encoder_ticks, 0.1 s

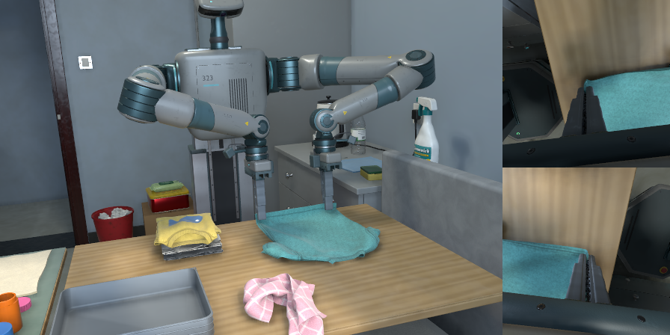R joints 89 8 -111 122 72 -75 25, 411 37 31, 9 1 -100, -100 -4 -9, 3. L joints 94 52 -123 141 62 -70 7, 400 249 31, 8 0 -100, 100 5 9, 3. Torso joints 683. Base. Camera 1679 -246 478, -95 20 -23, 21 98 -5
3057,2136,784,3434,2870,1198,2334,3,3118,2635,644,3650,2752,1252,2129,3,683,0,0,2048

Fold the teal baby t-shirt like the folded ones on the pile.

3051,2141,791,3414,2914,1209,2293,21,3124,2631,646,3630,2810,1262,2102,21,683,0,0,2048
